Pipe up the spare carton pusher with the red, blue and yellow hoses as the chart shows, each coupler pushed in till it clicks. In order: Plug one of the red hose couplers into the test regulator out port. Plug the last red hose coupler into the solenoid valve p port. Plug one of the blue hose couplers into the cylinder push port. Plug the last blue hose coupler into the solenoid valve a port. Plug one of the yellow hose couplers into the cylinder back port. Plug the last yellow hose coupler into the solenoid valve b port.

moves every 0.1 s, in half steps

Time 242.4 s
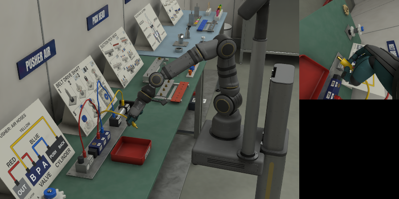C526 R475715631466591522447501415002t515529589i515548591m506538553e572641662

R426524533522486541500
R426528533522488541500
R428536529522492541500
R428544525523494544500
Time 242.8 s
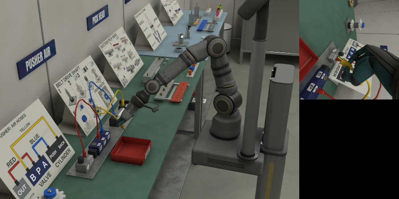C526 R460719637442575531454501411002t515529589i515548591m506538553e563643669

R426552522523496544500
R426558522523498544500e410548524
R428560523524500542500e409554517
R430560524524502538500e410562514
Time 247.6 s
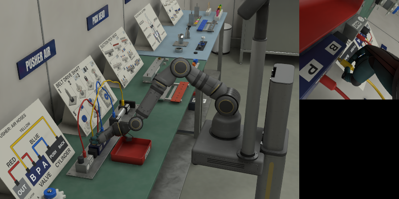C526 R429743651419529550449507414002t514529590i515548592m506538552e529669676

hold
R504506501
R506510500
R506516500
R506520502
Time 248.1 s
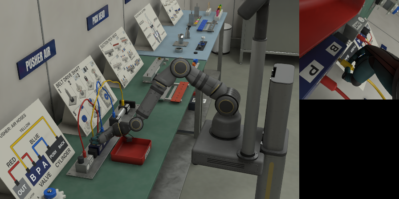C526 R429744651418529550449506414002t513529590i515548592m506538552e528670676

R505524504
R507524505t505521487i506478481
R506526507
R506526507
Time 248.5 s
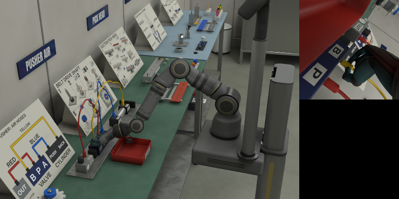C526 R430745651418528550449506414002t513529590i515548592m506538552e528671676

R505526509501500496500t505521486i505478483
R505520509
R506520511
R508520512
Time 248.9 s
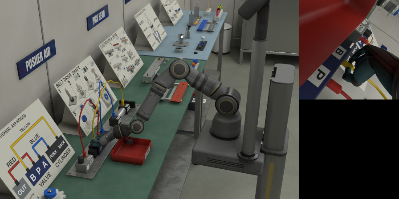C526 R430747651418528550449506414002t512529589i515549592m506538552e527672676

R509520514
hold
R507518509
R504518506e497510507
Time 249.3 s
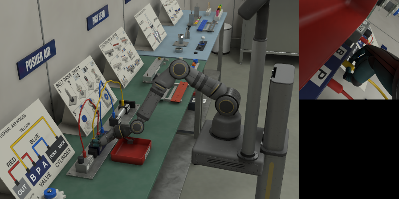C526 R430747651418528550449506414001t511530589i515550592m506538552e527671676

R503518503
hold
hold
hold
R502512505
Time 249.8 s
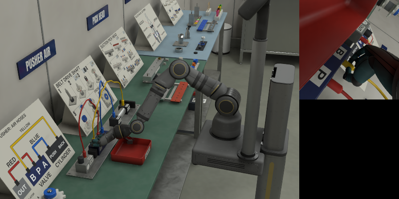C526 R430747651418528550449506414001t511530589i515550592m506538552e527672677

R502506505
R501502503
R501498503
R501496503
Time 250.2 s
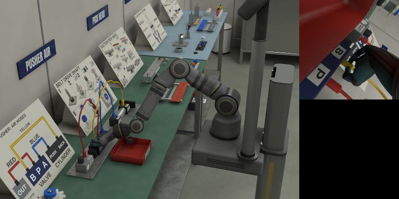C526 R430746651419529550449507414001t513529589i515549592m506538552e528671677

R501494503
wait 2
R501498503
R501500503
hold
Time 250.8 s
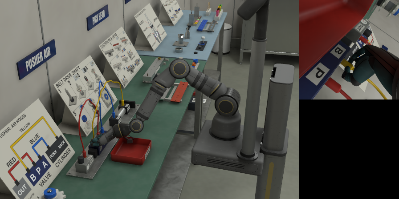C526 R430746651419529550449507414001t514529590i515549592m506538552e528671676

hold
Rt502516490i504482487
Rt500506497i501493497
Rt500499500i500500501
R501500503t500499500i500501500
Rt500498500i500501499
Rt500498500i500501499
Rt501494501i500505499m500500502
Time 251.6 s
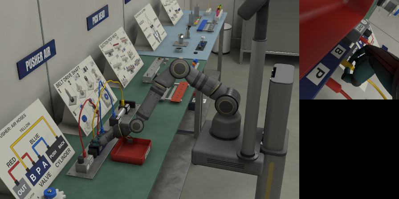C526 R430746651419529551449507414006t514527589i515552593m506538552e528671676

Rt500491502i499509499m500499505
R502500501t500494501m500498506
Ri499504499m500499506
Rm500500505
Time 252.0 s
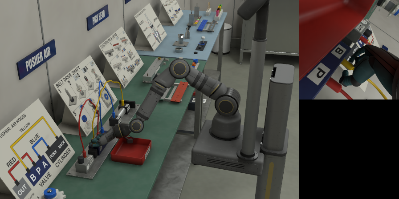C526 R430746651419529551449507414016t514519591i514560591m506536558e528671676

R505498498i500499500
R514494493m500501502
R530488484
R545482473t500501500m500500501
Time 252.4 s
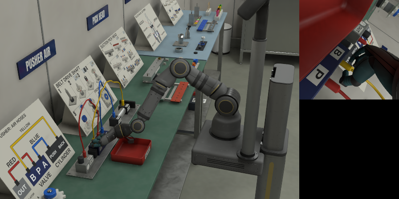C526 R432746650419529550449507414016t514519591i514559591m506537562e529670676

R565472461
R583464449
R597456442e547440474
R605452437e553440470
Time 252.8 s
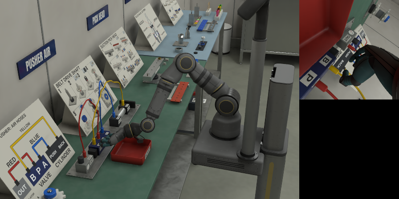C526 R444740642418529550450507414015t514520591i514559591m506536562e534661672

R603452438
R597454442
R574464454
R553474470
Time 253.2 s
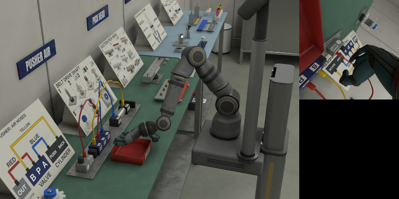C526 R460733632418529550450507414015t514520591i514559591m506536562e544652667

R527486485
R513494494
hold
hold
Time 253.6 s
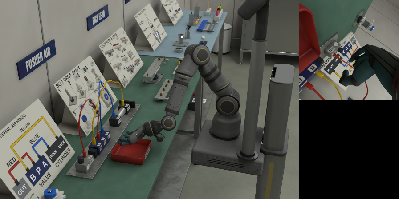C526 R464731630419529550449507414015t514520591i514559591m506536562e546651665

hold
hold
hold
hold
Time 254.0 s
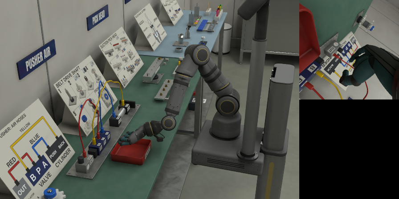C526 R464731630419529550449507414015t514520591i514559591m506536562e546651665

hold
hold
hold
hold
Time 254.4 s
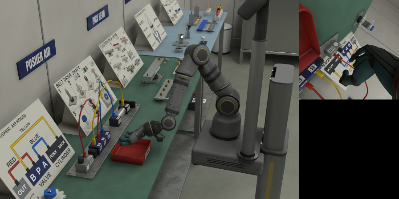C526 R464731630419529550449507414015t514520591i514559591m506536562e546651665

done
